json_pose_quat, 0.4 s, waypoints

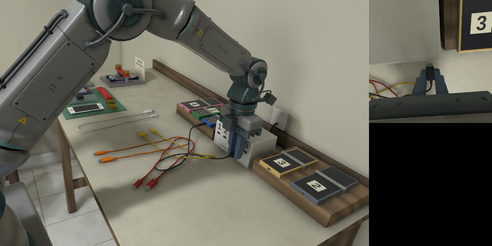R 636 -68 875, 1 -1 -100, -12 -99 1, 15. Base. Camera 92 -486 1278, 58 68 -44, 78 -62 8
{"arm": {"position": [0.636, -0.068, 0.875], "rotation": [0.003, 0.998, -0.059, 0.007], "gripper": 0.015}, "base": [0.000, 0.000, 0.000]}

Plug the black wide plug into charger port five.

{"arm": {"position": [0.642, -0.068, 0.873], "rotation": [0.004, 0.998, -0.059, 0.009], "gripper": 0.000}, "base": [0.000, 0.000, 0.001]}
